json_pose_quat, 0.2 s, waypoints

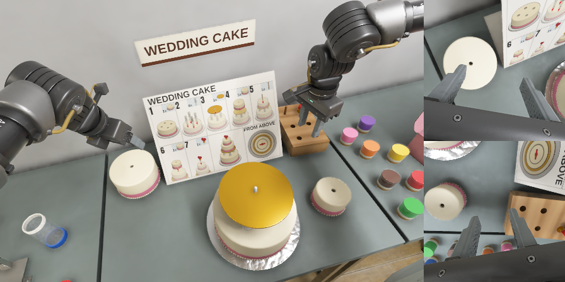R 479 -305 202, 0 0 -100, 100 -4 0, 42. L 692 152 238, 24 -31 -92, -78 -63 1, 80. Base. Camera 189 139 704, 60 -29 -75, -51 -86 -8
{"right": {"position": [0.479, -0.305, 0.202], "rotation": [0.000, -0.721, -0.693, -0.001], "gripper": 0.042}, "left": {"position": [0.692, 0.152, 0.238], "rotation": [0.091, 0.885, -0.421, 0.180], "gripper": 0.080}, "base": [0.000, 0.000, 0.000]}

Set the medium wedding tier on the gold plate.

{"left": {"position": [0.749, 0.149, 0.231], "rotation": [0.082, 0.907, -0.355, 0.210], "gripper": 0.083}}
